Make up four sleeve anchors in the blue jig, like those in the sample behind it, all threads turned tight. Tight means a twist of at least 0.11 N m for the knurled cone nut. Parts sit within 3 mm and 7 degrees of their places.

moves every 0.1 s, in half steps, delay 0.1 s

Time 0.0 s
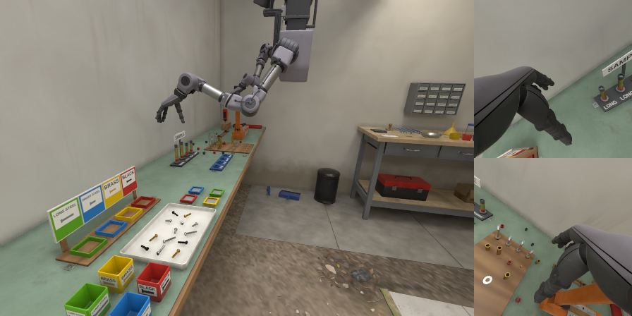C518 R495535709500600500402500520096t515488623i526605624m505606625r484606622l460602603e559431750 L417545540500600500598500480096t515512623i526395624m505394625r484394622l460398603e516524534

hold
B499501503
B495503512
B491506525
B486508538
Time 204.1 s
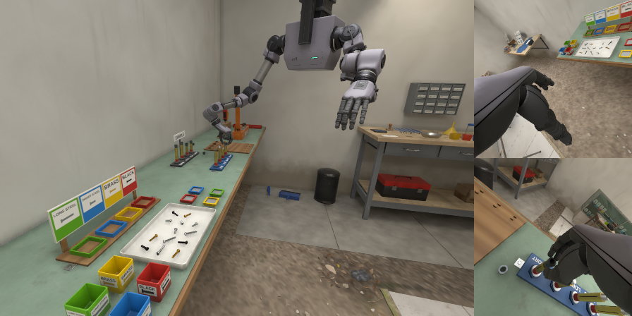C518 R482592616500600500599500484024t515528624i522567625m505566625r489540566l473538559e523515651 L591527433500600500566500575096t515512623i526395624m505394625r484394622l460398603e646506516

Rt500504500i500496500m500496500
hold
Rt500503500i500496500m500496500
Rt500503500i500496500m500496500
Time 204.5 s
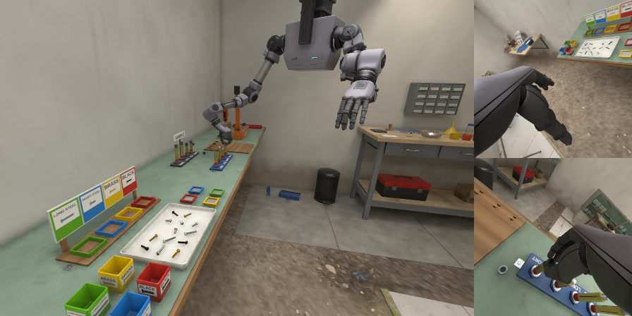C518 R482592616500600500599500484017t515531624i522563625m505563625r489540566l473538559e523515651 L591527433500600500566500575096t515512623i526395624m505394625r484394622l460398603e646506516

Ri500499500m500499500
Rt501513496i500494498m500495498r500500498l500500498
Rt502521492i499490496m500492496r500500497
R500500500500502500500t502518493i499491497r500500497l500500497
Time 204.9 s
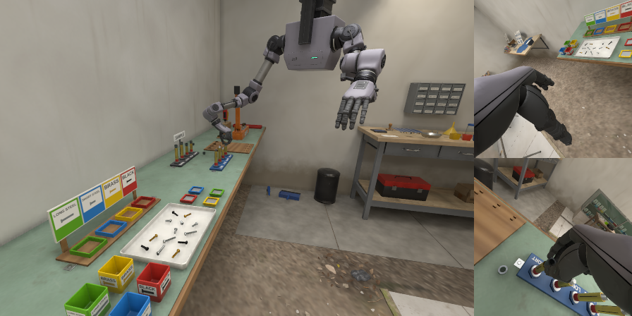C518 R482592616500600500599500484013t515533624i522561625m505561625r489540566l473538559e523515651 L591527433500600500566500575096t515512623i526395624m505394625r484394622l460398603e646506516

R499500497500508500500t502518494i499489497m500491497r500500497
R499498496500518500500t501517494m500491496r500500497l500500498
R499500497500536500500r500500497l500500498
R499502502500560500500t502515495i499491497m500493497r500500497l500500498
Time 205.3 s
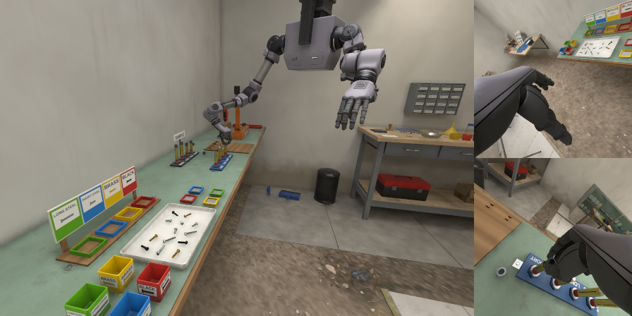C518 R482592615500600500597500474010t515535624i522561625m505560625r489540561l473538556e523515652 L591527433500600500566500575096t515512623i526395624m505394625r484394622l460398603e646506516

R499500504499588502500r500501497l500500498
R499500504499608502500r500501497l500501498
R501502504500616500500t502514495i499492497m500494497l500501498
R501502503498614499500t502513496i499493498r500501498l500501498
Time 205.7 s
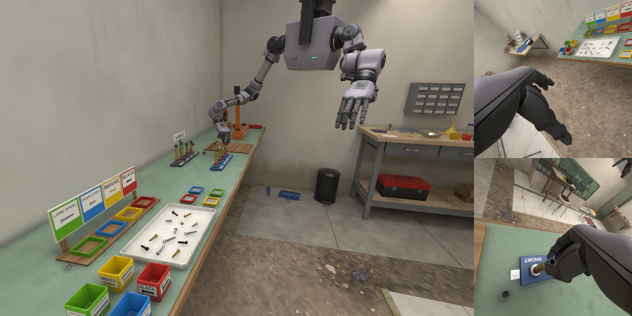C518 R482592616500600501559501419010t515534624i522560625m505559625r488541557l473538553e526512670 L591527433500600500566500575096t515512623i526395624m505394625r484394622l460398603e646506516

R501502503497616501500m500495498
R501502503499614502500t503513496r500502499l500501499
R503500503499606502500l500501499
R504500501499598504500t503512496l500501499
